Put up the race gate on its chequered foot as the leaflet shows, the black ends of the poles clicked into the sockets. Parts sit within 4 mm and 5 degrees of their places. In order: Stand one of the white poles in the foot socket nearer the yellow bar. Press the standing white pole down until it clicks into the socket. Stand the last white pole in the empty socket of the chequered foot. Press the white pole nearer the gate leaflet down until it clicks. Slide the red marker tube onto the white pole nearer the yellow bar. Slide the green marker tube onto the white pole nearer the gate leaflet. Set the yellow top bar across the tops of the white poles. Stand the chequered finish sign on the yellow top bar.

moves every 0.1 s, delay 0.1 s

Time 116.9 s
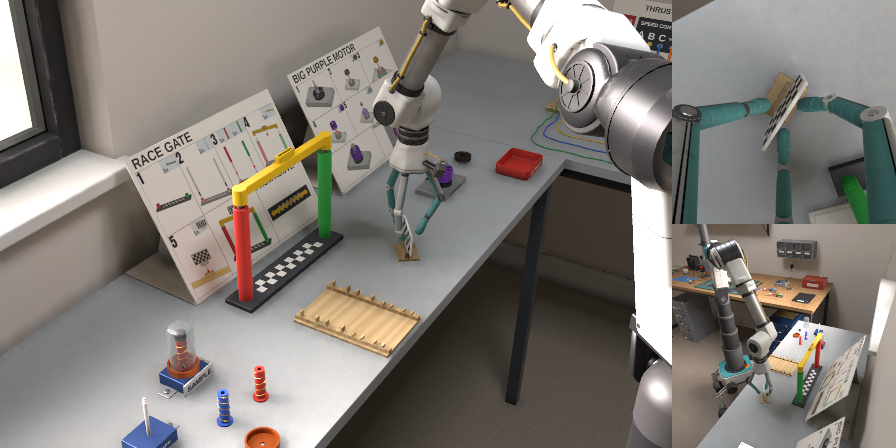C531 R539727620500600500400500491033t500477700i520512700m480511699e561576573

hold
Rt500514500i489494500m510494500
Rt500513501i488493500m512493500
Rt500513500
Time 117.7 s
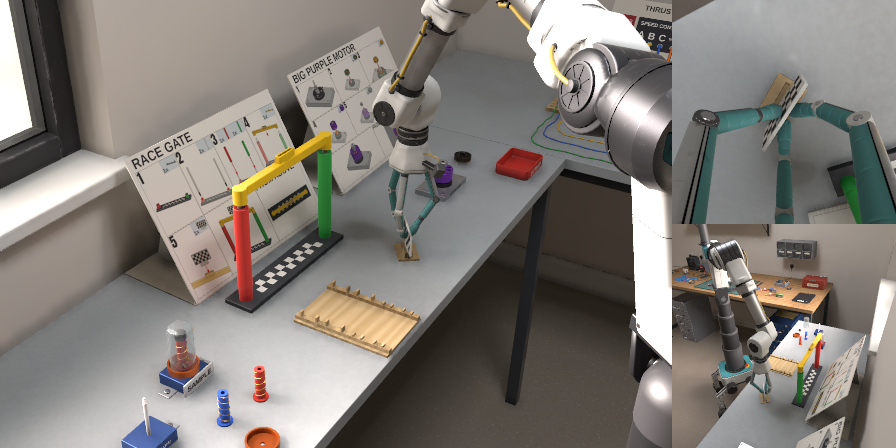C531 R538727620500600500400500491007t500492700i509506700m491506700e561576573

Rt500509497i496494498
Rt500509496i495493497m505493497
Rt500510496i495491497m504492497
Ri495490497m504490496
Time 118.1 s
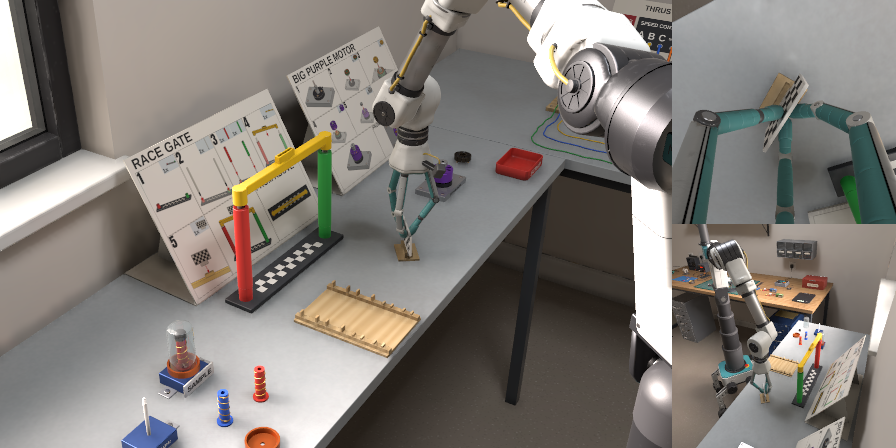C531 R538727620500600500400500491004t500493699i507506700m493506700e561576573

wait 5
R500498499
hold
hold
R500495498
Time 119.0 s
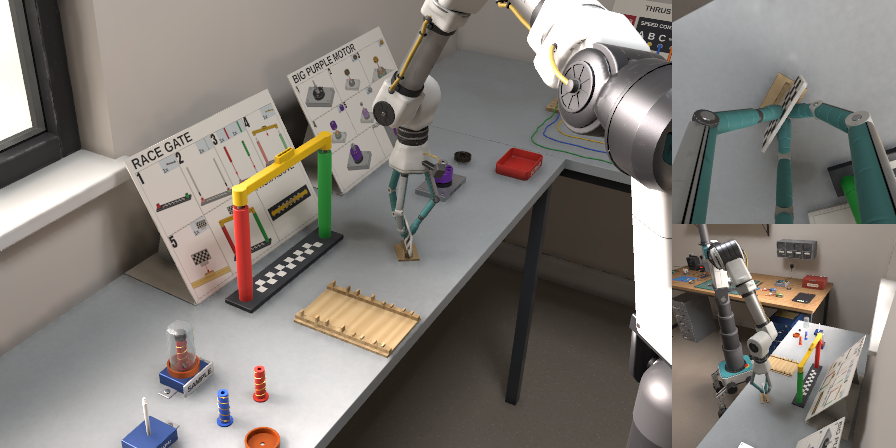C531 R538727620500600500400500491003t500492700i507504699m493504699e561576573

R501490498
R501481498500501500500
R500473498500502500500
R495462498500505500500
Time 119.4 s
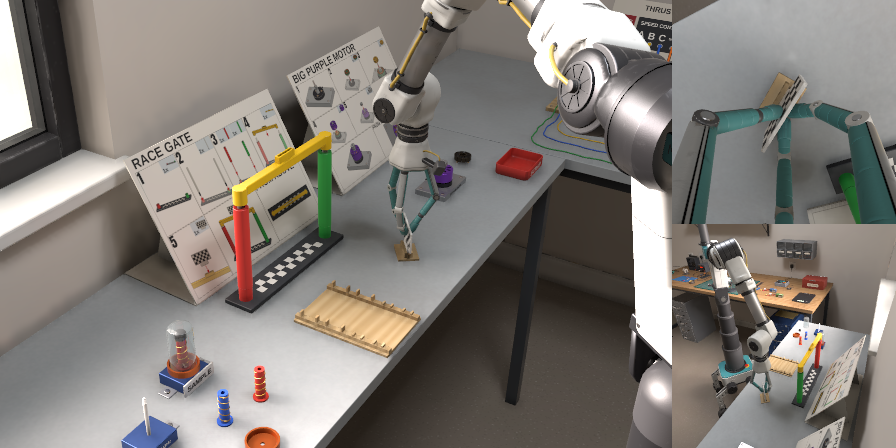C531 R538725619500600500400500491003t500492700i507504699m493504699e561574573

R489455496500508500500
R480448494500511500500
R473444491500513500500
R466443490500513500500
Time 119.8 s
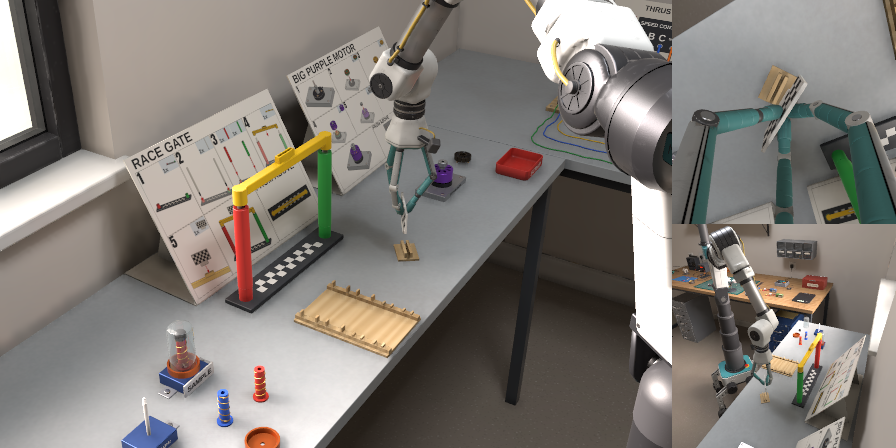C531 R535712619499600500400499499003t500492700i507504699m493504699e563563570

R462444488500512500500
R459445487499511500500
R457446487499510500500
R455446487500510500500
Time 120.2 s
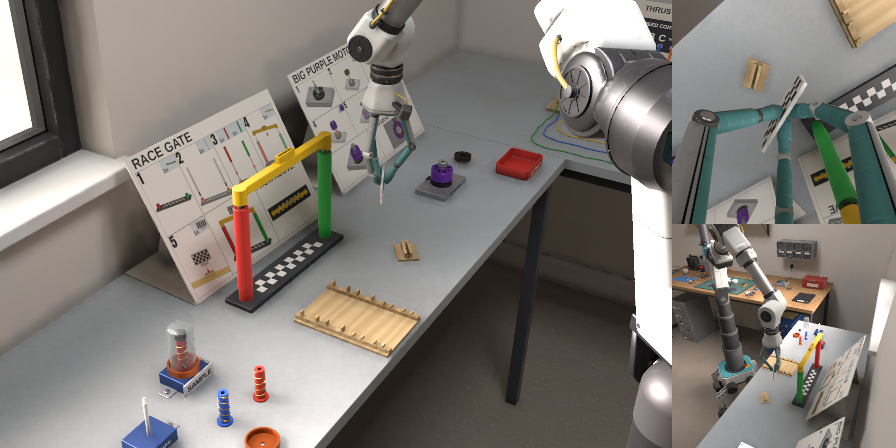C531 R523693616500600500401500513003t500492700i507504699m493504699e562552564

R454448487500510500500
R453450486500511500500e495496496
R452451486500511500500
R452453487500511500500
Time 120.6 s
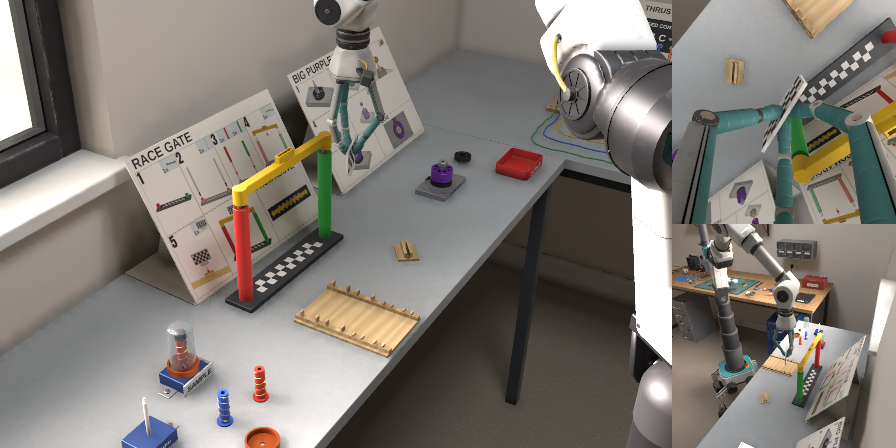C531 R509678613500600500403500524003t500492700i507504699m493504699e561546560

R452456487500512500500
R451463486499514501500
R452471486499515501500e472511496
R460485488500516501500
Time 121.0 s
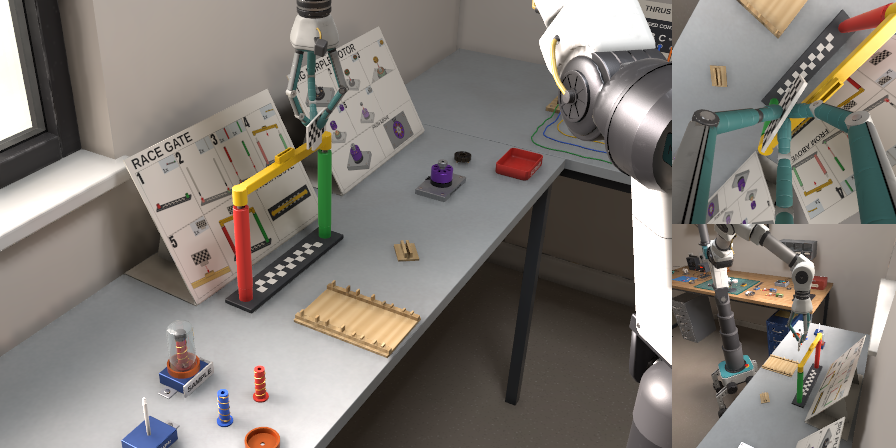C531 R490661608500600500408500539003t500492700i507504699m493504699e556544558

R470498490500515500500
R482507493500511500500
R492508497
R499505499500502501500
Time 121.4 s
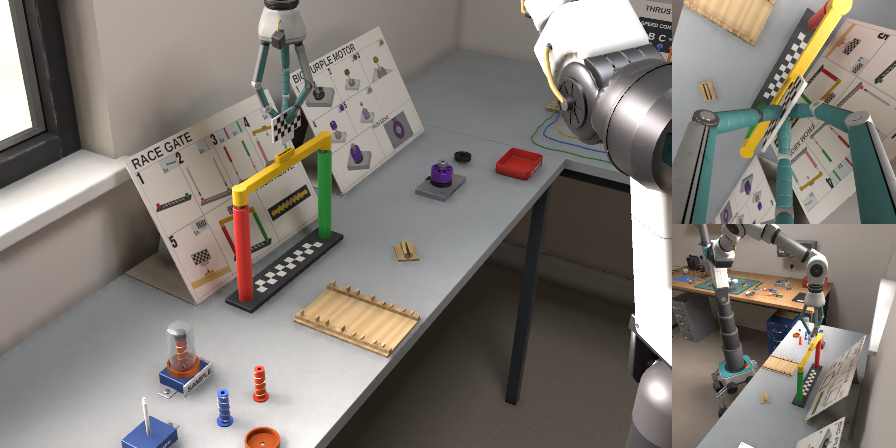C531 R478659605501600500416501554003t500492700i507504699m493504699e548547556

hold
hold
R502498498
hold
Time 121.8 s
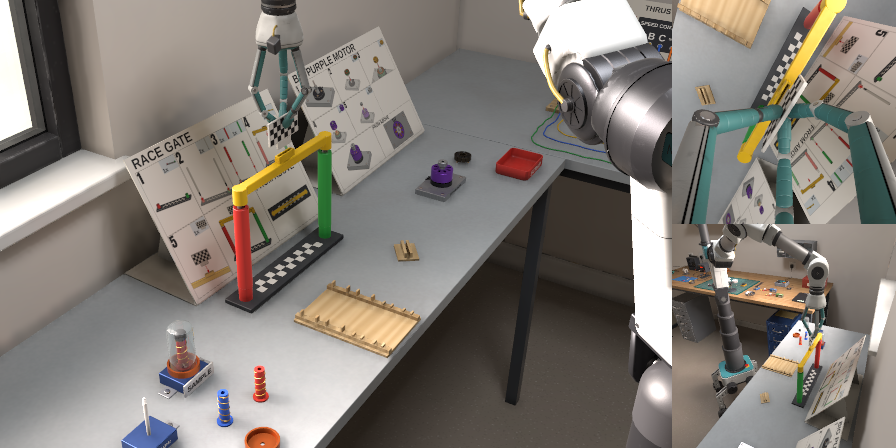C531 R477661605500600500417500555003t500492700i507504699m493504699e547548556

hold
hold
hold
R503498499
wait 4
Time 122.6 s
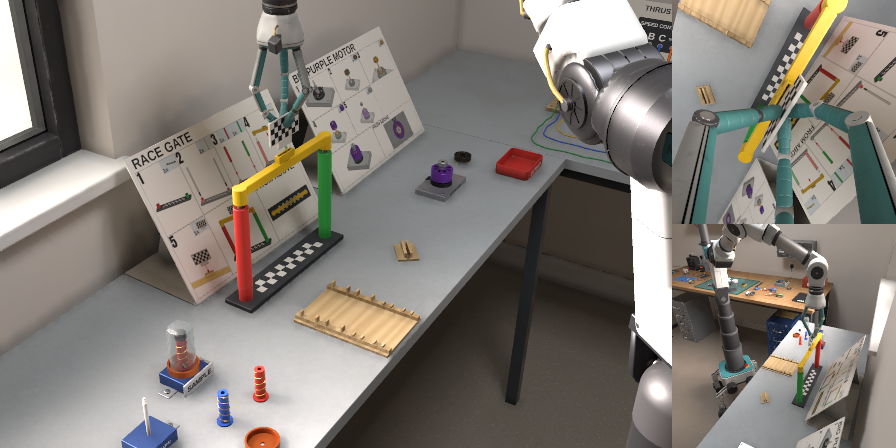C531 R478660605500600500417500555003t500492700i507504699m493504699e548548556

R502499499
R502501498
R502503498499500501500
R501505498
R501505498
R502505498
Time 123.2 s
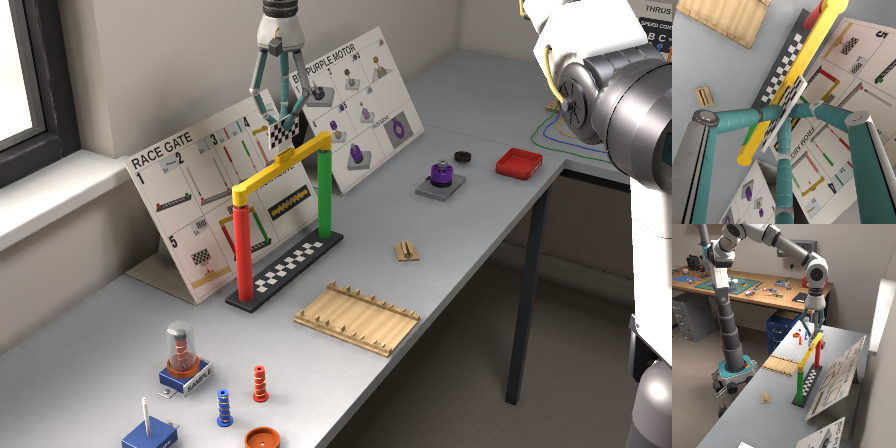C531 R478662605499600499417500555003t500492700i507504699m493504699e548548557

R502504498
hold
R502502499
R502502499
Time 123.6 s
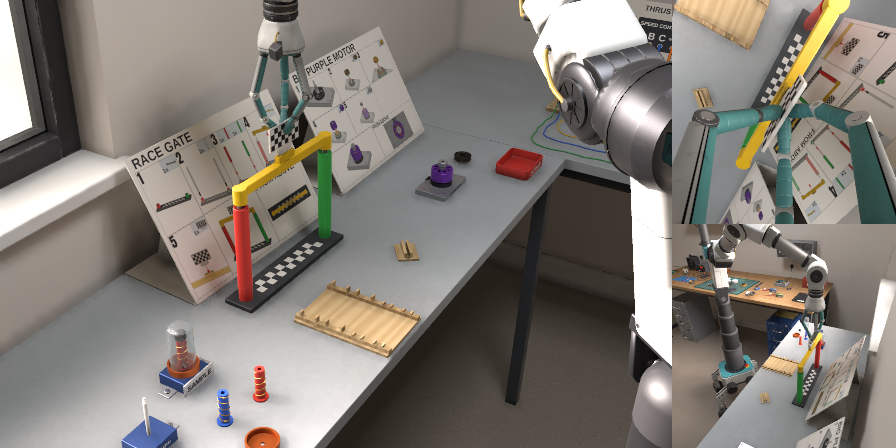C531 R478663605499600499417500555003t500492700i507504699m493504699e548549557

R502499499
hold
hold
hold
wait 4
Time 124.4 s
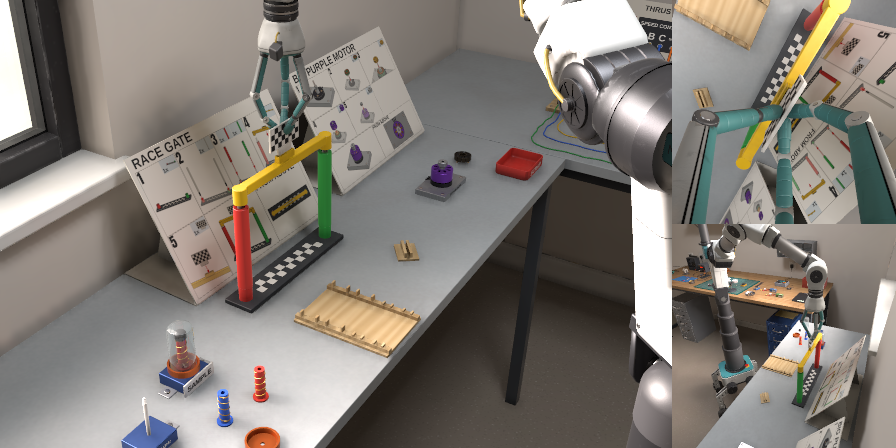C531 R478663605499600499417500555003t500492700i507504699m493504699e548549558

hold
R502499498
R503499497
hold
R503499497
R503499498
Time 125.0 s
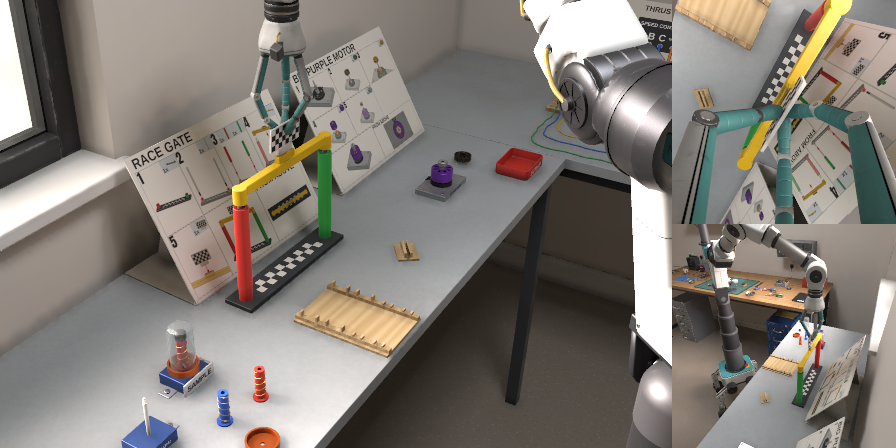C531 R478663604499600499417500555003t500492700i507504699m493504699e548549557

R502499498
R501499499
R500499500
R499500500
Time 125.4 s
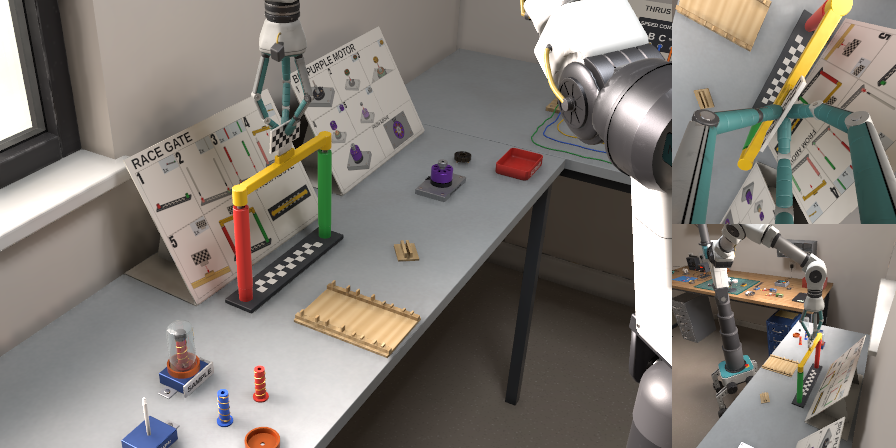C531 R478664604499600499417500555003t500492700i507504699m493504699e548549557

R500501500499500500500
R500502500
R501503500
R502499499500500500500
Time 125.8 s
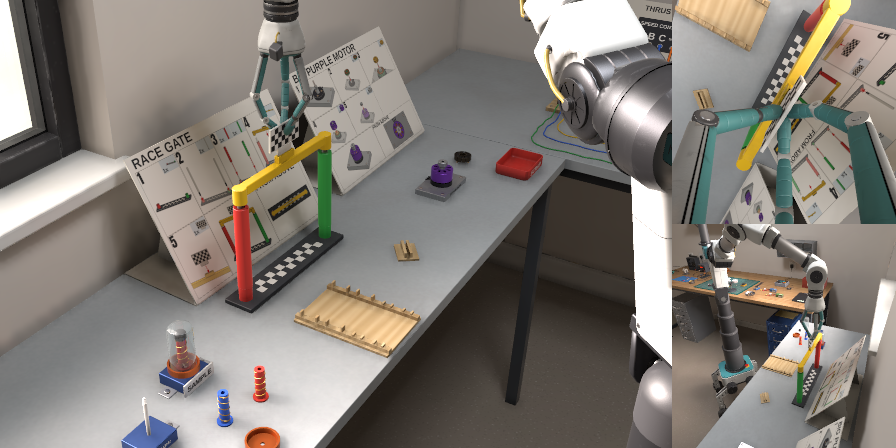C531 R478664604499600498417500555003t500492700i507504699m493504699e548550558

Rt500503500i502501501m498501502
Rt500504500i503501501m497501502
Rt500506499i503501501m497501502
Rt500507498i503498500m497498501
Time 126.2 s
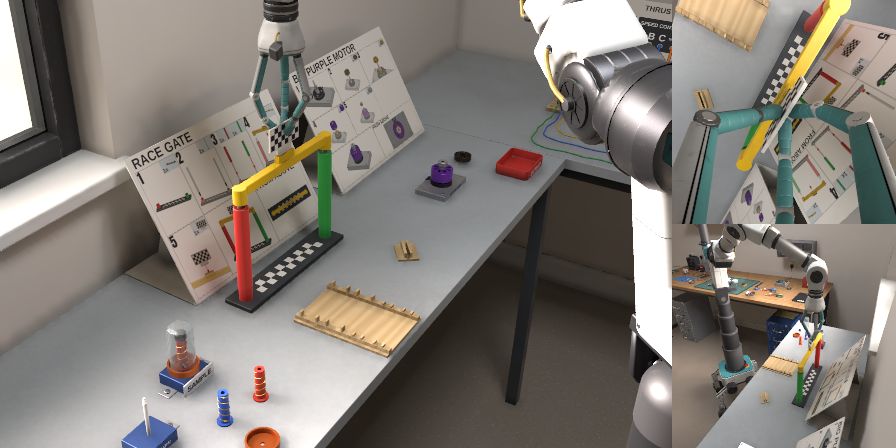C531 R478664604499600498417500556006t500492700i508506700m492506700e548550558

Rt500508497i502496500m499496500
R502498499i500493499m500493498
R501496499
R501493498
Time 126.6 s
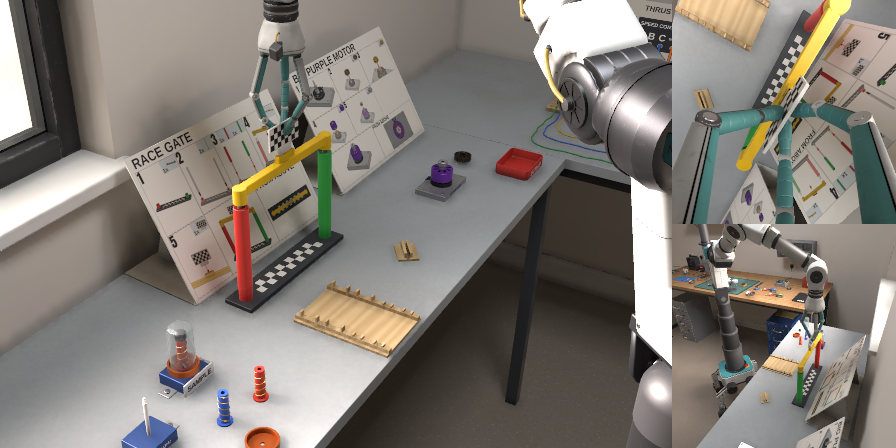C531 R478664604499600498417500556006t500494700i509506700m491506701e548550558

R501491498t500500499i498497499m503497498
R502491498i497496499m504496498
Rt500502498i496494498m505494497
Rt500505498i495494498m505494498
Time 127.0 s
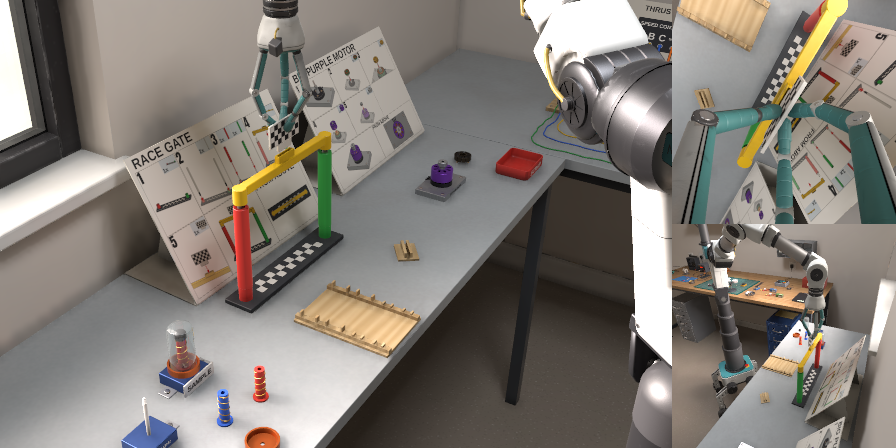C531 R478662604499600498417500555005t500491700i508505700m493505699e549549558

Rt500508498
Rt500511498i497496498m502496500
hold
hold
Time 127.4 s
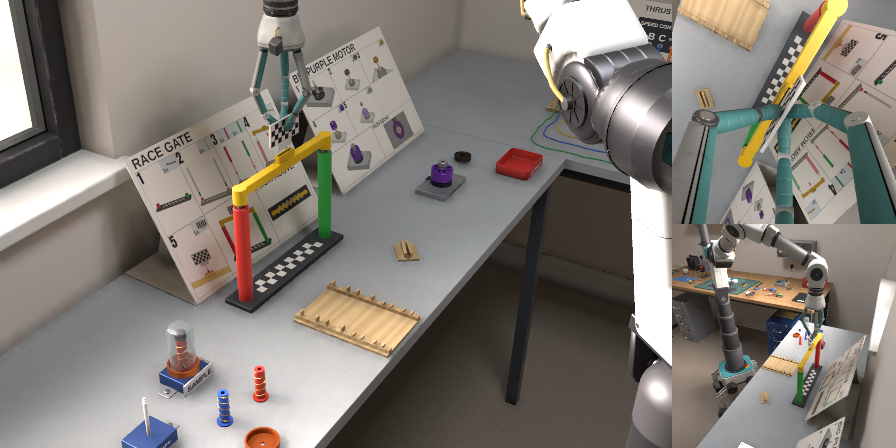C531 R478661604499600498417500555003t500492700i506504699m494505700e549549558

R501499500499500499500
R500501501498501498500
R500503501497501497500
R500504501
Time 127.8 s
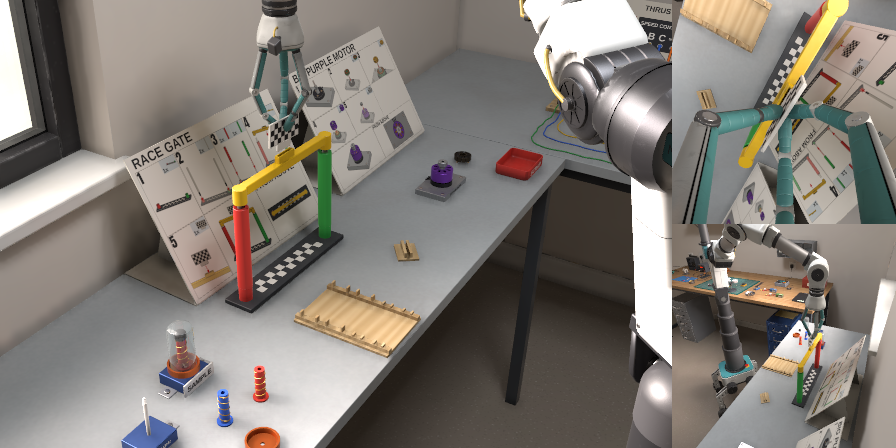C531 R478662605501600497417502556003t500492700i506505699m494505700e548550558

R501504500
R502503499
hold
R502501498
